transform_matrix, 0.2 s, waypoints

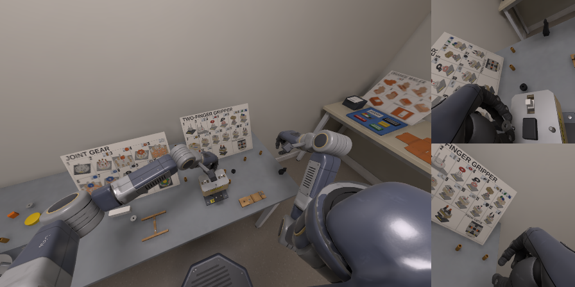R 410 -439 251, 17 -3 -99, 97 -17 17, 5, tips 15 33 124, 16 62 125, 6 44 74, -10 40 66, -22 39 60. L 476 -139 145, 1 -2 -100, -51 86 -2, 12, tips 16 -32 124, 24 -59 126, 6 -58 126, -10 -41 64, -21 -39 58. Base. Head -20 46. Camera 109 -29 726, 65 -24 -72, -34 -94 0
right matrix: 0.168 0.971 0.170 0.410 0.986 -0.166 -0.026 -0.439 0.003 0.172 -0.985 0.251; gripper: 0.005; thumb: 0.015 0.033 0.124; index: 0.016 0.062 0.125; middle: 0.006 0.044 0.074; ring: -0.010 0.040 0.066; little: -0.022 0.039 0.060
left matrix: -0.862 -0.507 0.008 0.476 -0.507 0.862 -0.019 -0.139 0.002 -0.021 -1.000 0.145; gripper: 0.012; thumb: 0.016 -0.032 0.124; index: 0.024 -0.059 0.126; middle: 0.006 -0.058 0.126; ring: -0.010 -0.041 0.064; little: -0.021 -0.039 0.058
base: 0.000 0.000 0.000
head: -0.350 0.800

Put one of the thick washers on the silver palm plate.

right matrix: 0.168 0.971 0.171 0.410 0.986 -0.166 -0.027 -0.439 0.002 0.173 -0.985 0.251; index: 0.016 0.061 0.125; middle: 0.006 0.044 0.073; little: -0.021 0.039 0.060
left matrix: -0.862 -0.507 0.011 0.474 -0.507 0.862 -0.022 -0.138 0.001 -0.024 -1.000 0.144; gripper: 0.009; thumb: 0.016 -0.033 0.125; index: 0.024 -0.058 0.125; middle: 0.006 -0.057 0.125; little: -0.021 -0.039 0.059
